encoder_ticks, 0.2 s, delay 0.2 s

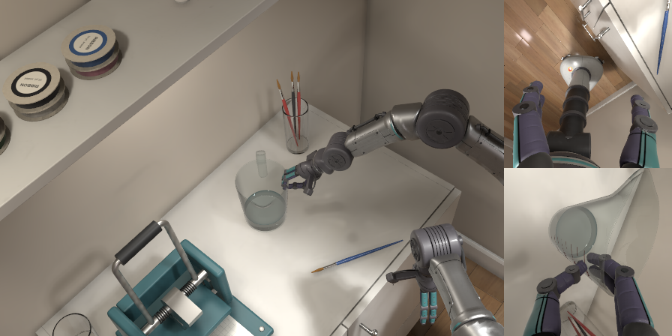R joints 129 27 -5 78 -1 -7 -18, 490 -363 925, 66 -12 -74, 73 -13 67, 0, tips 0 -6 95, 8 4 96, -8 5 97. L joints 123 4 80 92 123 82 -7, 273 -41 1006, 0 0 -100, 0 -100 0, 83, tips 0 50 96, 8 -49 97, -8 -49 97. Torso joints 283. Camera 491 407 2005, 6 -61 -79, -99 4 -10
3521,2352,1991,2935,2034,1966,1844,0,0,-6,95,8,4,96,-8,5,97,3451,2094,2955,3098,3451,2985,1967,83,0,50,96,8,-49,97,-8,-49,97,283

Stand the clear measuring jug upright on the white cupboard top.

3531,2351,1987,2943,2034,1968,1845,0,0,19,75,8,-19,81,-8,-19,81,3452,2095,2955,3099,3451,2984,1967,83,0,50,96,8,-49,97,-8,-49,97,283
